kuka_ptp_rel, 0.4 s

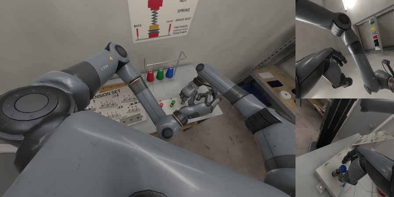R joints 53 31 -61 67 99 -87 -105, 522 -102 105, 0 0 -100, -80 60 0, 21, tips 17 21 124, 26 72 125, 6 44 75, -13 40 67. L joints 72 26 -114 117 -58 -96 59, 399 -116 379, 100 -4 -1, 3 81 -58, 50, tips 17 -13 123, 27 -80 124, 6 -80 125, -13 -40 66. Torso joints 855. Base. Head 22 62. Camera 110 24 741, 44 17 -88, 37 -93 0

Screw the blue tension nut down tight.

R: PTP_REL {A1 0.51, A2 -0.89, A3 -0.27, A4 -1.50, A5 -0.20, A6 -0.43, A7 -0.06}
R: GRIP(13.6)
R: SET_thumb({thumb_x 0.4, thumb_y 4.8, thumb_z -0.1})
R: SET_index({index_x -1.0, index_y -4.2, index_z 0.0})
